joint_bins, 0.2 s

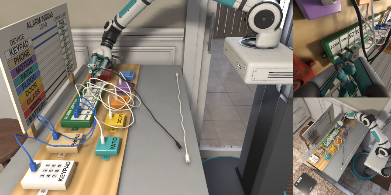R joints 20 61 70 53 58 -75, 752 -77 916, 30 61 -74, 84 20 50, 19, tips 0 32 87, 11 1 145, -6 -9 126, 2 10 143, 18 4 103. Torso joints 734. Base. Camera 458 944 1377, 4 -87 -49, -100 -4 -1

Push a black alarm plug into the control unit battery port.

128 126 128 127 129 130 34 128 128 128 128 128 128 128 128 128 128 128 128 128 128 128 128 128 128 128
